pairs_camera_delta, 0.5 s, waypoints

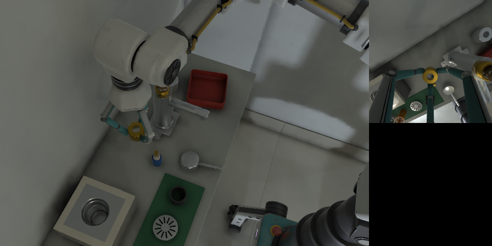R -115 19 835, -4 50 86, 99 -11 10, 35, tips 0 -24 198, 20 12 198, -21 11 198. Base. Camera 840, 4 -50 -86

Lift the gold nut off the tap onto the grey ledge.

position x=-13 y=+54 z=+65 rotation rx=-0.2 ry=+2.6 rz=+5.0 grip=-15 thumb thumb_x=+0 thumb_y=+15 thumb_z=-4 index index_x=-21 index_y=-13 index_z=-8 middle middle_x=+21 middle_y=-13 middle_z=-8 | base forward=+0 left=+0 turn_left=+0.0
